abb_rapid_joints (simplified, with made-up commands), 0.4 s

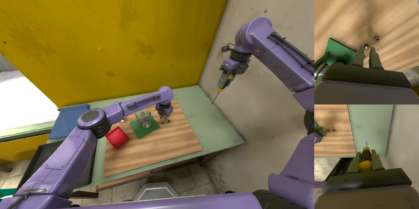R joints 115 57 88 82 -22 -143 -115, 528 -360 328, 0 0 -100, 31 -95 0, 30. L joints 81 -1 91 63 -65 -105 -122, 530 -75 67, 0 0 -100, -63 -78 0, 20. Torso joints 684. Base. Camera 129 -6 639, 67 -4 -74, -7 -100 0
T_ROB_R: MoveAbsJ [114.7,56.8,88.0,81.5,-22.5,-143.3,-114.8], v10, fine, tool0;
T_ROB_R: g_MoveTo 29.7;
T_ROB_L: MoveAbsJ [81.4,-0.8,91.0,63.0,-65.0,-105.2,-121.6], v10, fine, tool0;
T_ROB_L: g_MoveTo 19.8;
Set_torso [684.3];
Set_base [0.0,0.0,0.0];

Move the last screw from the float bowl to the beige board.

T_ROB_R: MoveAbsJ [114.5,56.9,88.1,81.7,-22.7,-143.2,-114.9], v10, fine, tool0;
T_ROB_R: g_MoveTo 0.0;
T_ROB_L: MoveAbsJ [87.9,1.8,89.4,66.6,-57.7,-107.3,-94.2], v150, fine, tool0;
Set_torso [685.6];
